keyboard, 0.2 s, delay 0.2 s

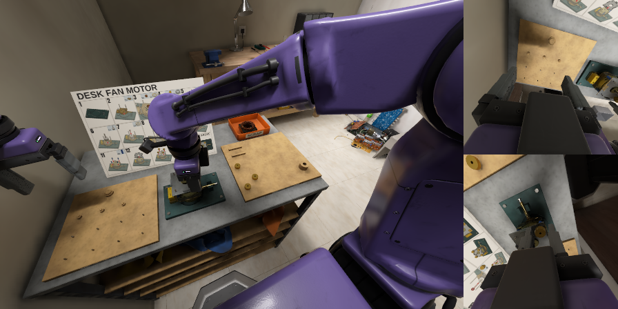R -101 365 248, 0 100 0, 14 0 -99, 31. L -415 300 209, 0 100 0, 92 0 39, 94. Base. Head -23 46. Camera 477, 0 72 70, 100 0 0

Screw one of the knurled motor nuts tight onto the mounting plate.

R> q26
